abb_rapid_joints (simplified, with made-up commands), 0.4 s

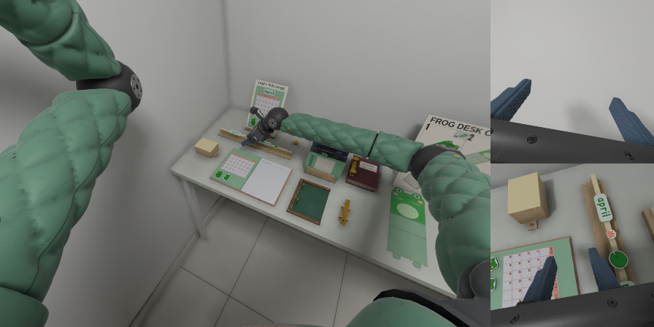R joints 54 45 -70 92 -108 45 -11, 881 -185 79, 40 50 -77, 78 -63 -1, 45. L joints 84 -8 2 134 -53 -90 106, 473 376 999, 59 74 32, 72 -30 -62, 110. Torso joints 790. Base. Head -12 47. Camera 143 -20 748, 66 -14 -74, -21 -98 0
T_ROB_R: MoveAbsJ [54.3,45.4,-70.2,91.9,-107.7,44.6,-10.9], v10, fine, tool0;
T_ROB_R: g_MoveTo 45.4;
T_ROB_L: MoveAbsJ [83.9,-7.9,1.8,134.0,-53.2,-90.5,106.5], v10, fine, tool0;
T_ROB_L: g_MoveTo 110.0;
Set_torso [789.9];
Set_base [0.0,0.0,0.0];
Set_head [-12.1,47.1];

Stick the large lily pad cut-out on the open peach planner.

T_ROB_R: MoveAbsJ [55.0,43.3,-69.0,82.3,-100.5,44.7,-21.8], v200, fine, tool0;
T_ROB_L: MoveAbsJ [83.9,-7.9,1.8,134.1,-53.2,-90.5,106.4], v10, fine, tool0;
